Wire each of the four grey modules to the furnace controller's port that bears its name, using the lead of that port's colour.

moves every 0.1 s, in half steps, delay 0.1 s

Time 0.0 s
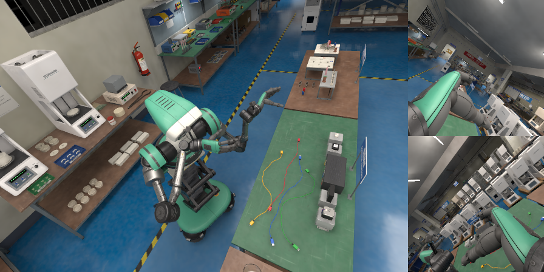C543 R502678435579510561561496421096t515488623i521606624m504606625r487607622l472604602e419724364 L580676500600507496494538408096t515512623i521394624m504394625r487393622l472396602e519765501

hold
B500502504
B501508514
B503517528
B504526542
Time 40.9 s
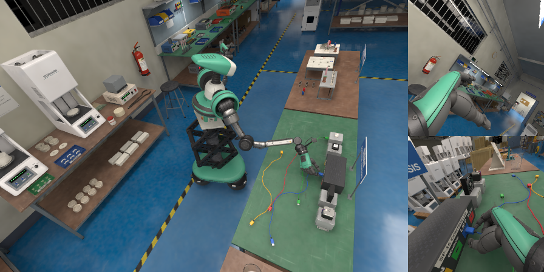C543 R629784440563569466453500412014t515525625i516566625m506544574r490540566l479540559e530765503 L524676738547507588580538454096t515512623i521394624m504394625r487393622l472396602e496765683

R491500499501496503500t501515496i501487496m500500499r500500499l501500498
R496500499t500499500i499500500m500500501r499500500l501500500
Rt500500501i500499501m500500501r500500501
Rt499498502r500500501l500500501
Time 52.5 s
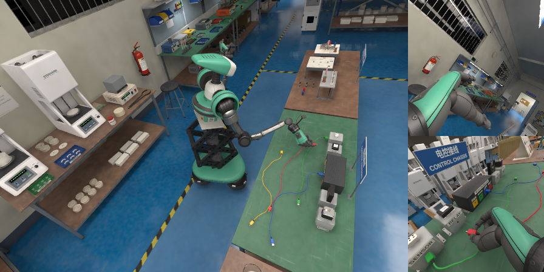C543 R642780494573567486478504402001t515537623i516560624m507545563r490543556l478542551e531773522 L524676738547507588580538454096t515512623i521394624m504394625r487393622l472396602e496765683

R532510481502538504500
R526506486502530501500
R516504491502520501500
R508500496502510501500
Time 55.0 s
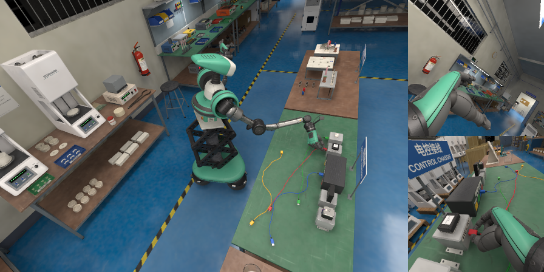C543 R656784486561570463446503416000t514537622i516560624m507545563r490543556l478542551e557756530 L523676739547507588580538454096t515512623i521394624m504394625r487393622l472396602e496765683

R518502495
Rt508536479
hold
hold
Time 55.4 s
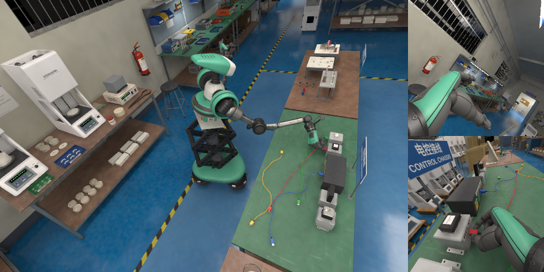C543 R656784486561570462445503416000t512539622i515562624m507545563r490543556l478542551e557756530 L523676739547507588580538454096t515512623i521394624m504394625r487393622l472396602e496765683

R507502497
R500502500
R496502502
R493502503
R495502504500498500500
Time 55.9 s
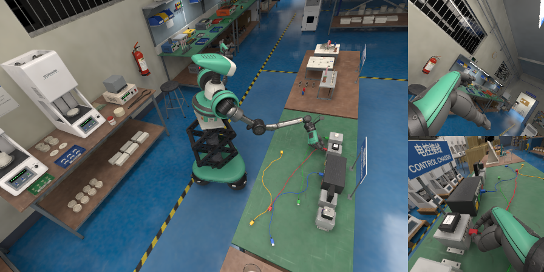C543 R656784486562569462446503416000t513539622i516562624m507545563r490543556l478542551e556757530 L524676738547507588580538454096t515512623i521394624m504394625r487393622l472396602e496765683

hold
hold
R499500502t503519492i504478492
Rt499500500i500499500
Rt500499500i499501500
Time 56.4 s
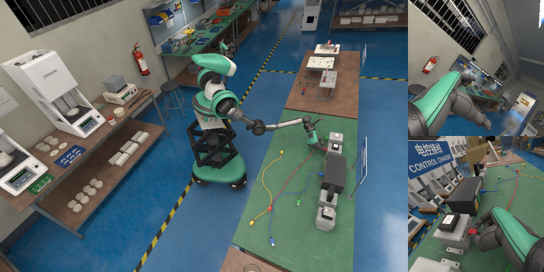C543 R656784486562569463446503416000t514538622i517562625m507545563r490543556l478542551e556757530 L524676738547507588580538454096t515512623i521394624m504394625r487393622l472396602e496765683

R499498502t500499500i499501500
R489490505t500499499i500501499
R481480507500498500500t500498499i500502499
R469472506498490499500t500489501i499507500m500499504r500500503l501498502
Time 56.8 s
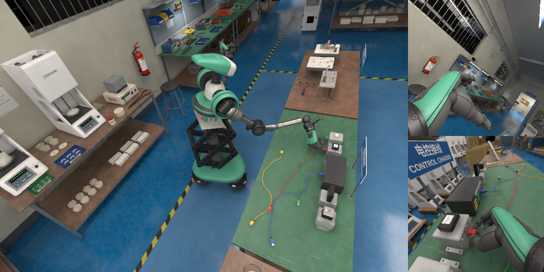C543 R655783487562569463446503416004t514536622i516565625m507545563r490543556l478542551e555758530 L524676738547507588580538454096t515512623i521394624m504394625r487393622l472396602e496765683

R457470503499480497500m500498507r500499504l500499503
R443470498498470496500t501492502i499503501m500498507r500498507l501498505e419554463
R434470494498462496500t501496501i499499500m500500506l500499504e403552451
R428474493498452496500t501498501m500501504r500501503e387544446
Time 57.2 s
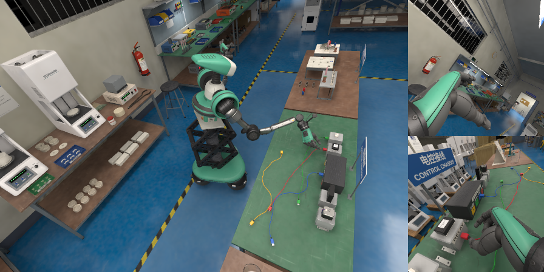C543 R646777488568568472459503409016t514526623i515571625m507543570r490541561l478540554e543767526 L524677739547507588580538454096t515512623i521394624m504394625r487393622l472396602e496765683

R426478489498446496500i500499500m500500502r500500502l500500502e376532441
R424482488499444494500m500500502r500500502e374518437
R425484486499442494500l501500502
R426488484499442497500r500499501
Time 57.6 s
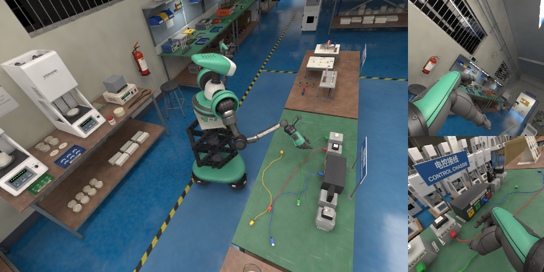C543 R630772486576565499496502400018t515524624i515570625m507543573r490541565l478540558e517775513 L524676738547507588580538454096t515512623i521394624m504394625r487393622l472396602e495765683

R425492483498442499500r500499501
R425498483500444500500
R427500483499444502500
R427504483498442503500
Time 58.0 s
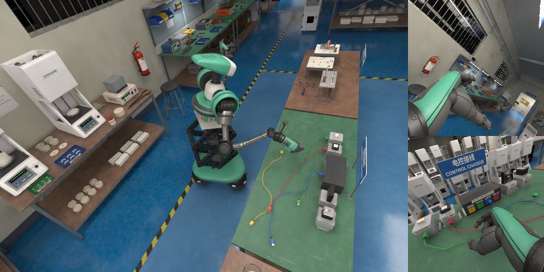C543 R614770484570565530538501408018t515524624i515570625m507543574r490540566l479540559e491769500 L524676738547507588580538454096t515512623i521394624m504394625r487393622l472396602e496765683

R427508483498442503500
R429514484497444505500
R432520486497444505500
R442528490495446504500
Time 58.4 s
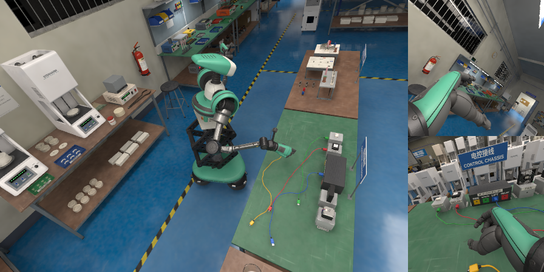C543 R600771482553567552570500428018t515524624i515570625m507543574r490540566l479540559e473751487 L524676738547507588580538454096t515512623i521394624m504394625r487393622l472396602e496765683

R453534495493450503500
R470536502493458503500
R485532504496466502500
R494524506497478501500
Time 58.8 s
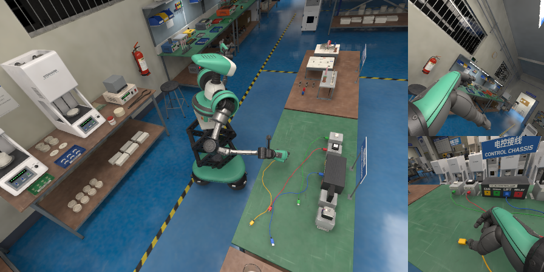C543 R587777481526572565593500462018t515524624i515570625m507543574r490540566l479540559e472747484 L524676738547507588580538454096t515512623i521394624m504394625r487393622l472396602e496765683

R498514503497488501500
hold
hold
R502500501
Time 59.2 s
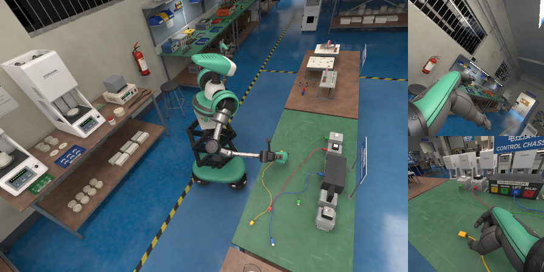C543 R586781482519573566596500473018t515524624i515570625m507543574r490540566l479540559e475748484 L524676738547507588580538454096t515512623i521394624m504394625r487393622l472396602e496765683

hold
R500500500
hold
R501502506
R506504516
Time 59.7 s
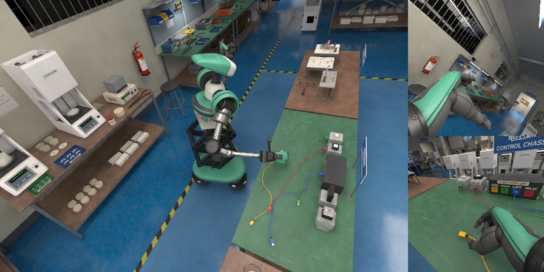C543 R586781482519573566596500473018t515524624i515570625m507543574r490540566l479540559e475748484 L524676738547507588580538454096t515512623i521394624m504394625r487393622l472396602e496765683

R509510526
R512514529
R510518528
R508520524
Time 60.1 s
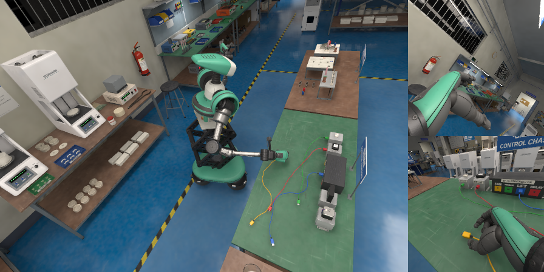C543 R588783487518573566596500473018t515524624i515570625m507543574r490540566l479540559e475749484 L524676738547507588580538454096t515512623i521394624m504394625r487393622l472396602e496765683

R505520518
R505518511
R501514506500498500500t500505500i500495500
R501508503
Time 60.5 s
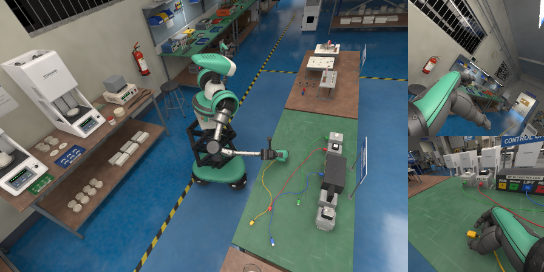C543 R589788491519573566596500473018t515524624i515570625m507543574r490540566l479540559e476750485 L524676738547507588580538454096t515512623i521394624m504394625r487393622l472396602e496765683

Rt500505499i500495499
Rt501516496i502485496m500500498r500501498l500500499
Rt500503500i500497500m499500500r500501500l500500501
Rt500497501i500502501r500500501
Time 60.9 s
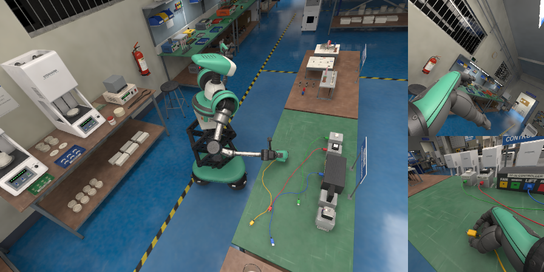C543 R589789491518573566597500474005t515532623i516561624m507543574r490540566l479540559e476751485 L524676738547507588580538454096t515512623i521394624m504394625r487393622l472396602e496765683

Rt501511497i502488496m500500499r500500499l500500499
Rt503530487i505470486m500500497r500500497l500500497
Rt506540478i508462477
Ri507464478m500500497r500500497l501501498
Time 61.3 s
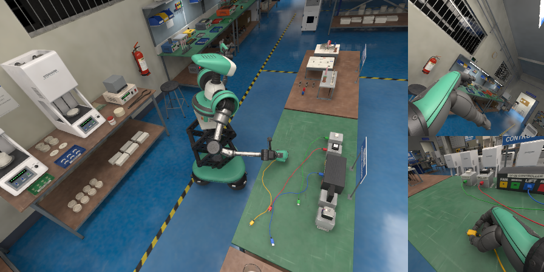C543 R589789491518573566597500474002t515534623i517559624m506543572r490541564l478540558e476751485 L524676738547507588580538454096t515512623i521394624m504394625r487393622l472396602e496765683

Rt506539478i507463477m500500497r500500497l501501498
Rt506538479m500500497l501501498
Rm500500497r500500497l500500498
hold
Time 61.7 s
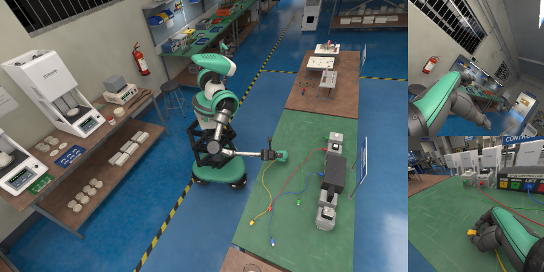C543 R589789491518573566597500474000t515536623i516559624m506543569r490541561l479540555e476751485 L524676738547507588580538454096t515512623i521394624m504394625r487393622l472396602e496765683

Rm500500497r500501497l500500498
R500498500500502500500
R500490500503510499500m500500497r500501498l500501498
R498480499503520499500
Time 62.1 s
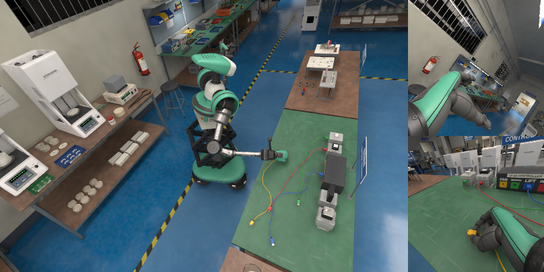C543 R589788491519573566596500472000t514536623i516559624m506543565r490541558l479541553e476751485 L524676738547507588580538454096t515512623i521394624m504394625r487393622l472396602e496765683

R501468496504532501500
R507458493506540499500t507538479m500502499r499501499
R522456486507548497500
R535460480508554496500
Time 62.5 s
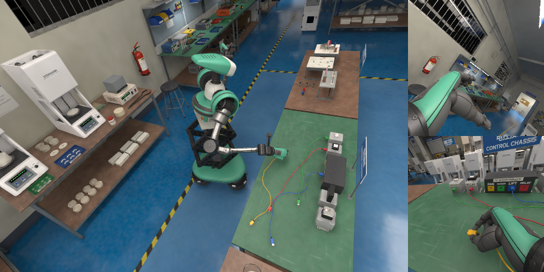C543 R591781490536570561586501449001t514536623i516559624m506545563r490542556l478542552e470749487 L524676738547507588580538454096t515512623i521394624m504394625r487393622l472396602e496765683

R547470474508556496500
R554484469507558497500
R557496469504558498500
R559502470504558498500
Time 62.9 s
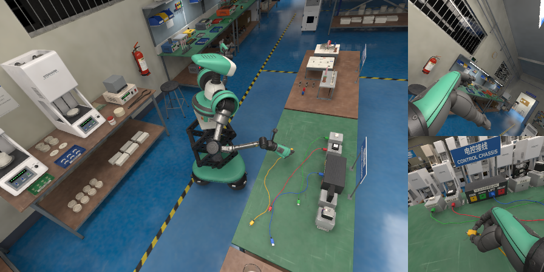C543 R601776484558567547562502422001t514536623i516559624m506545563r490542556l478542551e475758492 L524676738547507588580538454096t515512623i521394624m504394625r487393622l472396602e496765683

R559508470503560499500
R561512471500560500500
R561516471500558500500
R562516472502558501500
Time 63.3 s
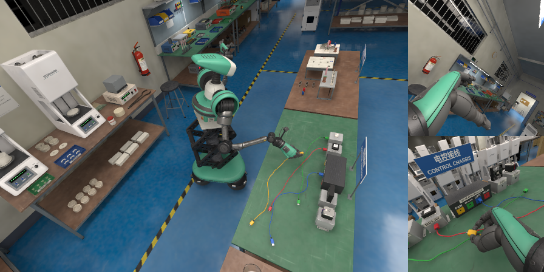C543 R616778475575565515518503402001t514536623i516559624m506545563r490542556l478542551e493773506 L524676738547507588580538454096t515512623i521394624m504394625r487393622l472396602e496765683

R561518474502558504500e618512550
R563518475501558506500e619496541
R559516477501556506500e618484536
R552514480502550504500e608474529
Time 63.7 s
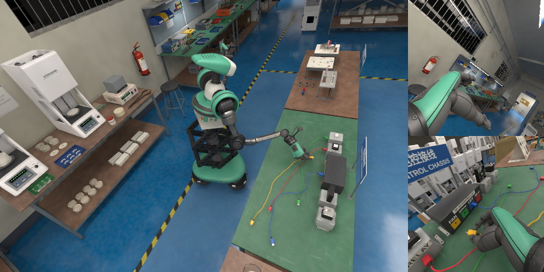C543 R629781468573566484476504403001t514536623i516559624m506545563r490542556l478542551e518776517 L524676738547507588580538454096t515512623i521394624m504394625r487393622l472396602e496765683

R543512483501542503500
R531506487501534503500
R517502492501522503500
R509500497502512501500
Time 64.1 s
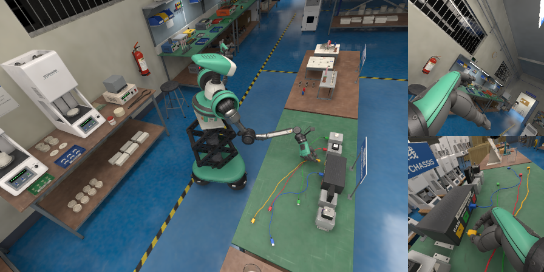C543 R636784464566567466451504413001t514536623i516559624m506545563r490542556l478542551e537770522 L524676738547507588580538454096t515512623i521394624m504394625r487393622l472396602e496765683

R506502499
R504500498
Rt508538478i508463477l500500499
hold
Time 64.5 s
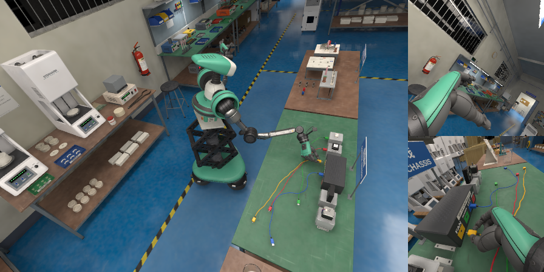C543 R638784463563568463446505416001t514536623i516559624m506545563r490542556l478542551e541768523 L524676738547507588580538454096t515512623i521394624m504394625r487393622l472396602e496765683

hold
R506496494501502498500
R511494491502504497500
R513494492
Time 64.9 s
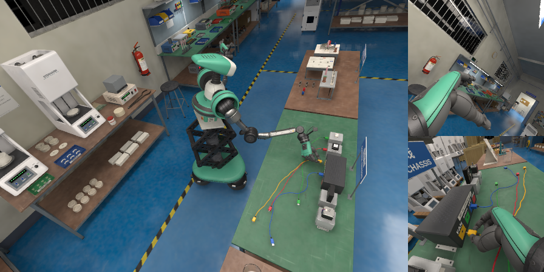C543 R638784463563568463446505416001t515536623i516559624m506545563r490542556l478542551e542768523 L524676738547507588580538454096t515512623i521394624m504394625r487393622l472396602e496765683

R512498493
R511498495
R508500496
R509500497
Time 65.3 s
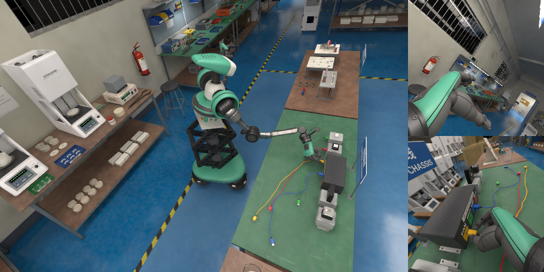C543 R641783461563568463445506417001t515536623i516559624m506545563r490542556l478542551e544766522 L524676738547507588580538454096t515512623i521394624m504394625r487393622l472396602e496765683

R509500497
R509500497
Rt509537479r500501500
hold
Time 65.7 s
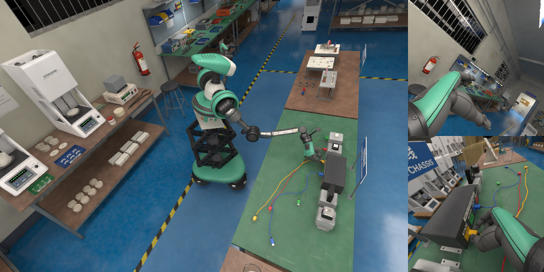C543 R642783461563568463445506417001t514537622i516559624m506545563r490542556l478542551e545765522 L523676739547507588580538454096t515512623i521394624m504394625r487393622l472396602e496765683

hold
R509502497
R513504494
R514504493
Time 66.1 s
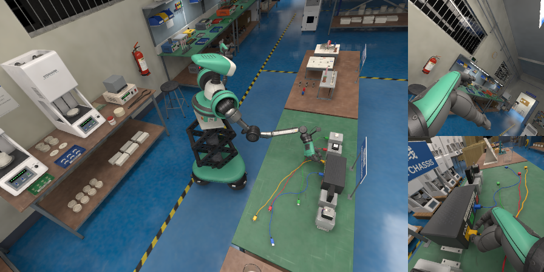C543 R642783461563568463444506417001t514536622i516559624m506545563r490543556l478542551e546765522 L523676739547507588580538454096t515512623i521394624m504394625r487393622l472396602e496765683

R516504494
R516502494
R518502495
Rt507536480
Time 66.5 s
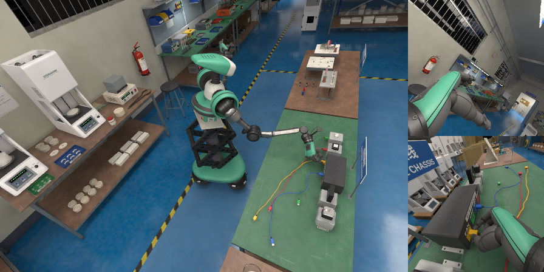C543 R643783461563568462444506417000t513538622i516560624m506545563r490543556l478542551e547764522 L523676739547507588580538454096t515512623i521394624m504394625r487393622l472396602e496765683

hold
hold
R507504497
R500504500
R497502501
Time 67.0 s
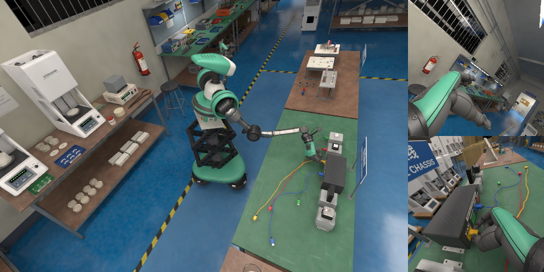C543 R643783461563568462444506417000t512539622i516561624m506545563r490543556l478542551e547764522 L523676739547507588580538454096t515512623i521394624m504394625r487393622l472396602e496765683

R496502502
R496502502
hold
hold
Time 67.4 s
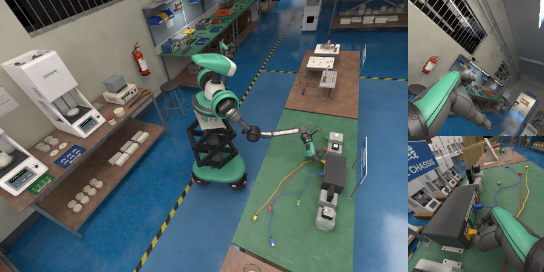C543 R643783461564567462445506417000t513538622i516561624m506545563r490543556l478542551e546765522 L524676738547507588580538454096t515512623i521394624m504394625r487393622l472396602e496765683

Rt503519492i504478491
R499502502t499500500i500499500
R499500502t500499500i500501500
R499498502t500499500i499502500
R492490504t500499499i500501499
R484480509501498498500t500498500i500502500
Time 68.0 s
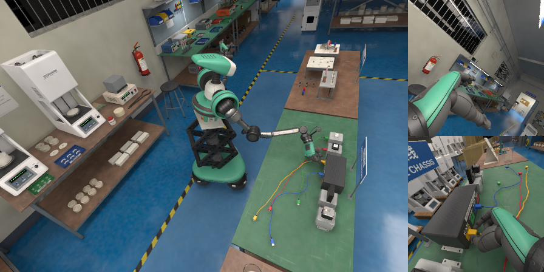C543 R642783461564568463445506417004t514535623i516564625m506545563r490543556l478542551e546765522 L524676738547507588580538454096t515512623i521394624m504394625r487393622l472396602e496765683

R477470513501490498500t500490501i499507500m500498503r500498503l500499503
R472462517498482499500t501490502m500498507r500499503
R464458522498472499500i499504500m500498508r500498506l501498506
R459452525498464499500t501496501i500500501m500500506r500500504l501499503e436530484
